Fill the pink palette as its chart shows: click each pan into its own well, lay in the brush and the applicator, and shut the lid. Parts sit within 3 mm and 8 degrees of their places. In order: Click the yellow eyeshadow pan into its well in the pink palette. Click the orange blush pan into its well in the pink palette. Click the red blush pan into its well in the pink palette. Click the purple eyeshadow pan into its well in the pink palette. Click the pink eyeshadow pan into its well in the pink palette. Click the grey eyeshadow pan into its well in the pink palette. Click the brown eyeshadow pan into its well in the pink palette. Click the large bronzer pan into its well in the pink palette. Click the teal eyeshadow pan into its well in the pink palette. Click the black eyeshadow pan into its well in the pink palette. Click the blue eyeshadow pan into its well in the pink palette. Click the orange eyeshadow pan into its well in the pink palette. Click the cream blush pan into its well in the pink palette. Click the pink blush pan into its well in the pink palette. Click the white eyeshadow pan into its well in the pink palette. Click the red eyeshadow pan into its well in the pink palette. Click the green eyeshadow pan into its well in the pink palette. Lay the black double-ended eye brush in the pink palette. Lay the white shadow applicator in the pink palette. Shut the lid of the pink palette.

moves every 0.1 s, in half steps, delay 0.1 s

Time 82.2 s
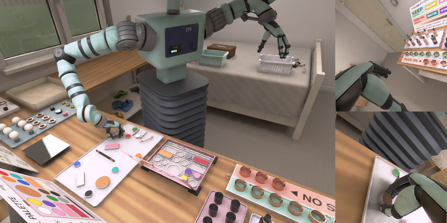C532 R427658443500600501589500546021t513523604i520557605m505556605e380563472 L595560441500600500447500585080t513510603i518411604m503410605e627508522

R509476497
R522464488
R536458481
R560468470
R581486460
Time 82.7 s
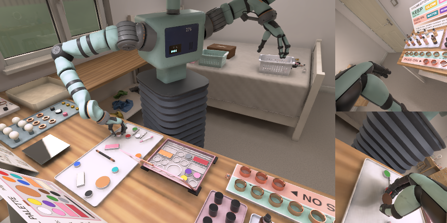C532 R436650438499600501588500547021t513523604i520557606m505556605e380561467 L595559441500600500447500585080t513510603i518411604m503410605e627508522

R590500453e522560448
R591506452
R591504452
R593500453
R593496453
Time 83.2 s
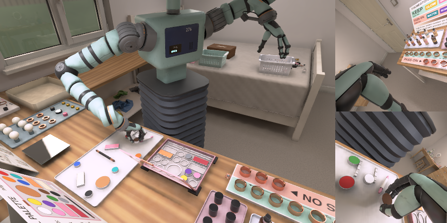C532 R461651425499600501588500547021t513523604i520557606m505556605e389577450 L595560440500600500447500585080t513510603i518411604m503410605e627508522

R592496455
R590496453
R590494453
R592494455
R589494455
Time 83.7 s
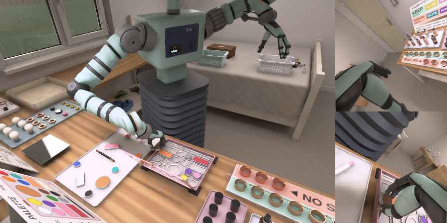C532 R486651411499600501588500547021t513523604i520557606m505556605e406591433 L596560440500600500447500585080t513510603i518411604m503410605e627508522

R576496461
R560498470
R544498481
R529498488
R514496493
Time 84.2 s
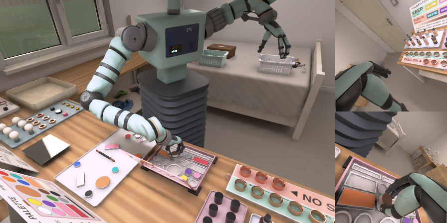C532 R501651403499600501588500547021t513523604i520557606m505556605e420596424 L596560440500600500447500585080t513510603i518411604m503410605e627508522

R503496499498500499500
R499498502
hold
R499500502
R499512502
